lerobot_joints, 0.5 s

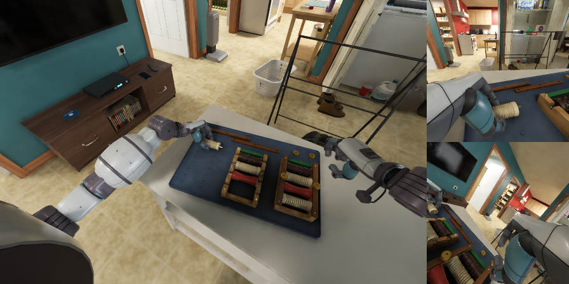R joints 63 69 -64 126 23 -36 53, 640 -208 961, 34 17 -92, 83 41 38, 11, tips 24 36 134, 26 81 135, 8 55 93. L joints 27 37 -12 103 53 -51 24, 688 251 812, 6 -52 -85, -100 -2 -6, 15, tips 21 -33 153, 23 -83 155, 9 -54 88. Torso joints 506. Camera 171 28 1472, 61 23 -76, 36 -93 0
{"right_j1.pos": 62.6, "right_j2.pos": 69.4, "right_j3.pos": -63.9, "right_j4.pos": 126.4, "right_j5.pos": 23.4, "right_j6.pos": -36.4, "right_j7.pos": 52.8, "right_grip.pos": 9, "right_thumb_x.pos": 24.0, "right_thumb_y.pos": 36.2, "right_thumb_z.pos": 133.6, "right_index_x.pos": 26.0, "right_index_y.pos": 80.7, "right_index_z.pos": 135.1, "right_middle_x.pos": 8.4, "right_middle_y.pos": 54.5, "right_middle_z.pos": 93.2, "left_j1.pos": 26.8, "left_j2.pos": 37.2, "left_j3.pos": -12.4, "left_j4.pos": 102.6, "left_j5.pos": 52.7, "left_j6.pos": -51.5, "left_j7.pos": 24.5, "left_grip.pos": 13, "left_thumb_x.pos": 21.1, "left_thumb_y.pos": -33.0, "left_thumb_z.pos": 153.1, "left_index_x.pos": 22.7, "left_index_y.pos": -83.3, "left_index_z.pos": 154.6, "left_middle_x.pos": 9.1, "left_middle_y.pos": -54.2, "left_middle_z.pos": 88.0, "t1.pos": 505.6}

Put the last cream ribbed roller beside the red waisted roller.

{"right_j1.pos": 62.5, "right_j2.pos": 69.5, "right_j3.pos": -63.9, "right_j4.pos": 126.4, "right_j5.pos": 23.3, "right_j6.pos": -36.4, "right_j7.pos": 52.9, "right_grip.pos": 9, "right_thumb_x.pos": 23.9, "right_thumb_y.pos": 36.5, "right_thumb_z.pos": 132.7, "right_index_x.pos": 25.2, "right_index_y.pos": 80.6, "right_index_z.pos": 135.3, "right_middle_x.pos": 8.3, "right_middle_y.pos": 54.0, "right_middle_z.pos": 93.1, "left_j1.pos": 26.9, "left_j2.pos": 38.6, "left_j3.pos": -11.0, "left_j4.pos": 113.2, "left_j5.pos": 49.2, "left_j6.pos": -58.8, "left_j7.pos": 33.6, "left_grip.pos": 0, "left_thumb_x.pos": 22.5, "left_thumb_y.pos": -47.6, "left_thumb_z.pos": 149.5, "left_index_x.pos": 24.6, "left_index_y.pos": -69.7, "left_index_z.pos": 151.2, "left_middle_x.pos": 9.1, "left_middle_y.pos": -54.2, "left_middle_z.pos": 80.7, "t1.pos": 505.7}
